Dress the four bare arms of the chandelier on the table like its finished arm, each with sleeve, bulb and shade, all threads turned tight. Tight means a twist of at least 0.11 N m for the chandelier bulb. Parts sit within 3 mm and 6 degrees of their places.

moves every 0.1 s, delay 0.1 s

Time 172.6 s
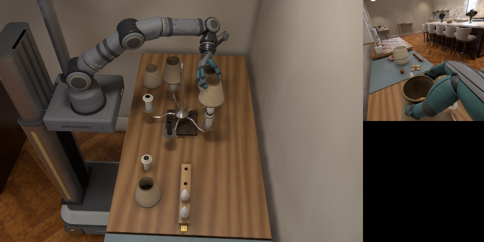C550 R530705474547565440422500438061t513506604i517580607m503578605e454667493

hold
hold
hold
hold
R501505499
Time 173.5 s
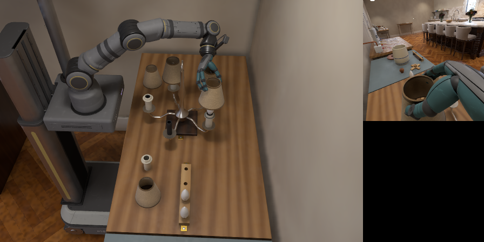C550 R530709474547565440421499438061t513506604i517580607m503578605e455668493

R500536500
R500537500
R500534500
R500528499
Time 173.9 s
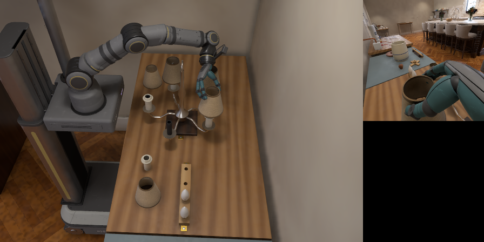C550 R530721474547565440421500438061t513506604i517580607m503578605e457671493

R500522499
R500516499
R500511499
hold
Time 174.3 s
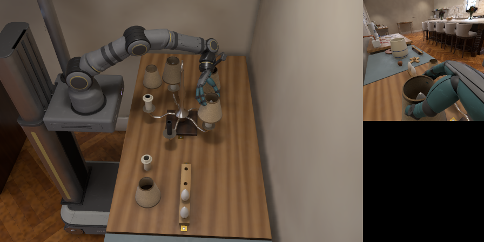C550 R530728474547565440421500438061t513506604i517580607m503578605e459674494

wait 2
R500500500t499506500m500495500
Rt500502500m500498500
R499499500t500499500i500501500m500501500
R499498500t500498500i500502500m500501500
R498494501t500498500i500502500m500502500
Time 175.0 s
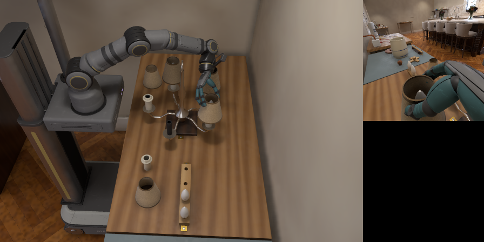C550 R530729474547565440421500438062t513505604i517580607m504579605e459675494

R497490503t500497500i500502500m500502500
R494480507500499500500t500493500i500503499m500506500
R493470510500498500500t500491500i500505499m500504500
R496458508500496501500
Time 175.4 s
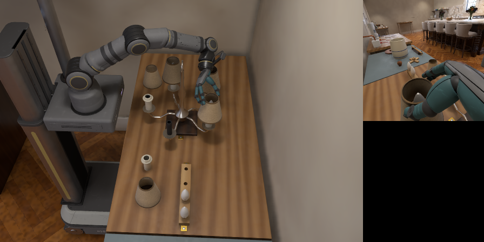C550 R529726476547565440422500438068t513501604i518583606m503582605e458673494

R501448502501494501500
R504439495501491501500i500501500
R504433491501488500500i500498500
R501435489500488499500
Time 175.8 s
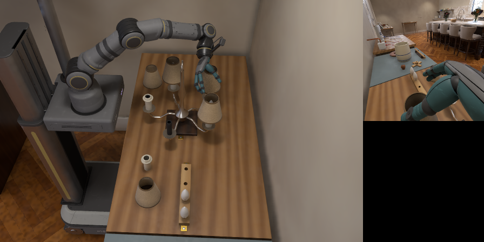C550 R529711477550566444426499433079t513494604i518587605m503585605e453665493

R499442489499489499500
R497457491499492499500
R498471494500495500500
R499485497500497500500
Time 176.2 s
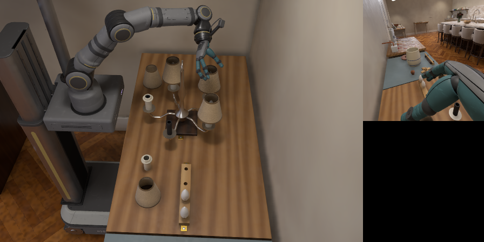C550 R529691474557566451435500424076t513494604i517581607m503585605e445656490

hold
hold
hold
hold
B496496502
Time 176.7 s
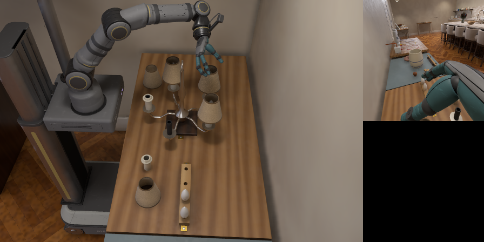C550 R529687474558566452437500422076t513494604i517581607m503585605e444655490

B488489505
B479480509
B471472512
B464465515
